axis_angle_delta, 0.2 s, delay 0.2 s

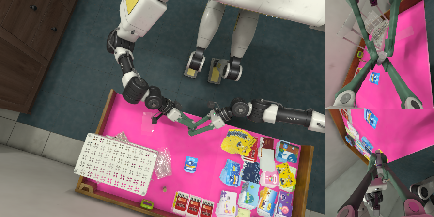R 582 -64 195, 15 78 -61, -58 -43 -69, 17. L 611 -49 161, 60 -65 -47, -68 -9 -73, 16. Camera 709 -170 1080, -18 -5 -98, -28 96 0

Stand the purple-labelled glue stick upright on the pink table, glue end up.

right position: -0.8 -0.1 0.8; rotation: -0.26 0.88 -0.40 0.1; gripper: 0.1
left position: 0.0 0.0 0.0; rotation: 0.79 -0.53 0.31 0.1; gripper: 0.0
